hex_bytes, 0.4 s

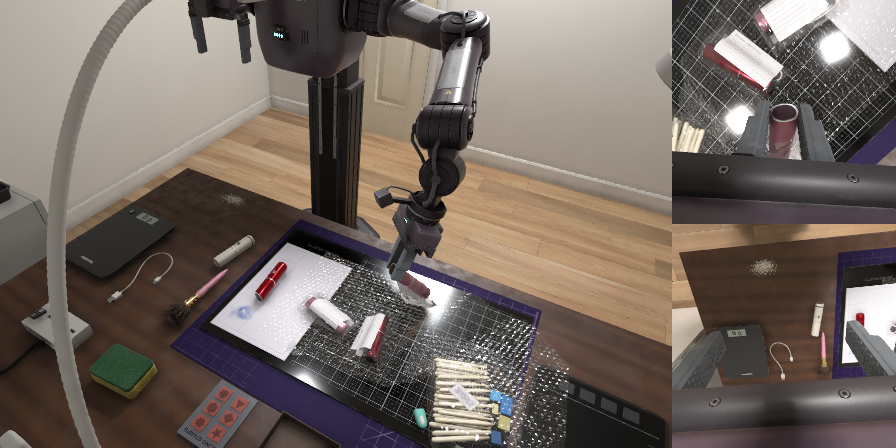R -235 299 939, 0 100 0, 87 0 -50, 110. L 121 587 584, -30 94 -15, -14 11 98, 25. Camera 716, 1 63 77, 100 -1 0

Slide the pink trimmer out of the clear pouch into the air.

8008008008008008000007777D275580D8E27A6FFF
